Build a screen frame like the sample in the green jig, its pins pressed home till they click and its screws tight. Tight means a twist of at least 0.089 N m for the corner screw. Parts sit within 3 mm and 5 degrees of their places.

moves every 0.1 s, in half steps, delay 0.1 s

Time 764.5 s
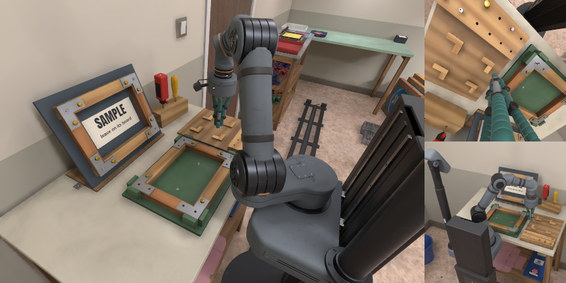C538 R508620434500600501579500439008e520530379

R404502473
R407504474
R416508476
R439516484
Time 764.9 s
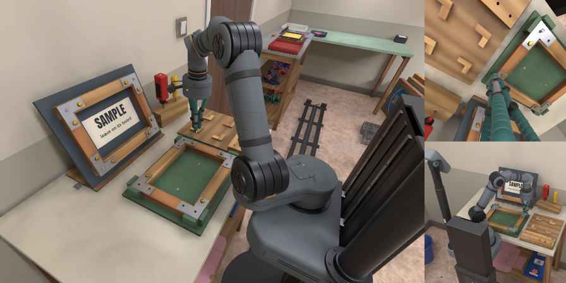C538 R487621428500600501579500439008e511532377

R463520489
R482520494499498503500e493516499
R496514500
R502508499
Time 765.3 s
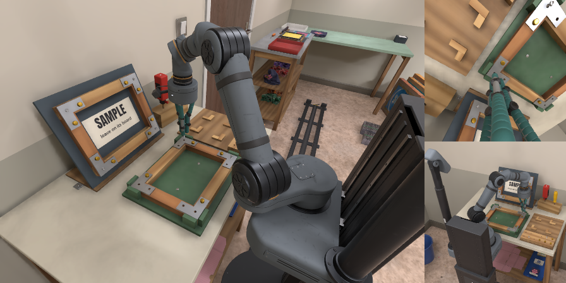C538 R477624425500600500579500439008e506535376

R501504502
hold
R500500500
hold
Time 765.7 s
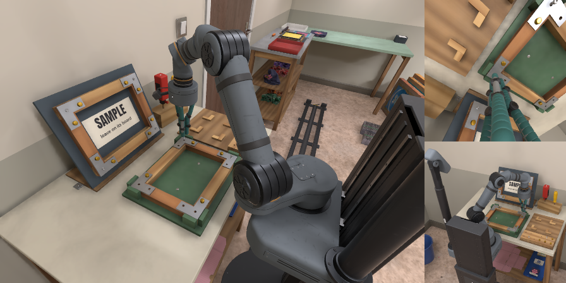C538 R477626426499600500579500439008e506536377

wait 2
R500508500
R500516500
R501520502
R500520500
